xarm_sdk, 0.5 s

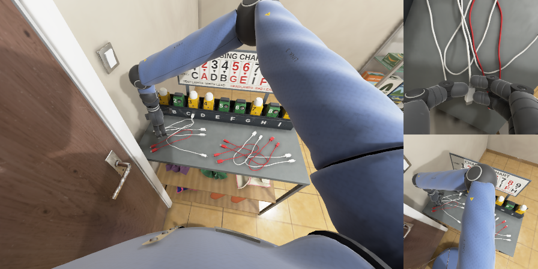R 671 251 45, 0 0 -100, -94 -34 0, 4, tips 0 -16 157, 15 8 160, -15 15 160. Base. Camera 133 2 718, 62 2 -79, 3 -100 0
arm.set_servo_cartesian([670.9, 251.1, 44.9, 179.9, 0.0, -70.2])
arm.set_gripper_position(24)
arm.move_thumb(0.0, -15.5, 157.2)
arm.move_index(15.2, 7.9, 160.2)
arm.move_middle(-15.2, 14.7, 159.9)
base.move(0.0, 0.0, 0.0)

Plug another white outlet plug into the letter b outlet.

arm.set_servo_cartesian([701.4, 214.3, 63.2, 179.4, -0.6, -119.4])
arm.set_gripper_position(0)
arm.move_thumb(0.0, -2.7, 151.0)
arm.move_index(15.2, -4.6, 153.6)
arm.move_middle(-15.2, 3.3, 154.7)
base.move(-0.1, 0.1, 0.0)
